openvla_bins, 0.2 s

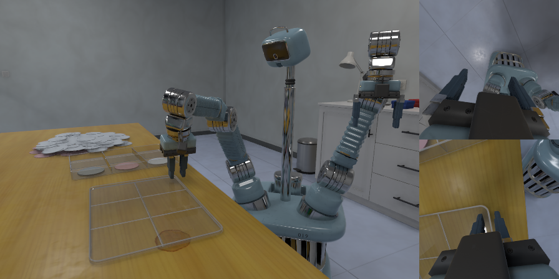R -99 100 839, -8 90 43, 92 -10 38, 25. L 491 -49 818, 2 98 21, -94 -6 34, 94. Camera 296, -2 -98 -21

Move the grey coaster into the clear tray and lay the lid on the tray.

128 131 129 128 128 128 68 128 128 128 128 128 128 255
